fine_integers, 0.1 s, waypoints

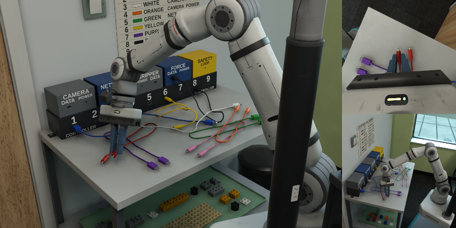R 401 377 40, -34 25 -91, 59 80 0, 11. Camera -541 491 574, 87 -26 -42, -29 -96 -2
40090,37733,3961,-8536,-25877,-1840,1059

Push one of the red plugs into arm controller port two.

42101,37828,5997,-11403,-24893,-2464,0
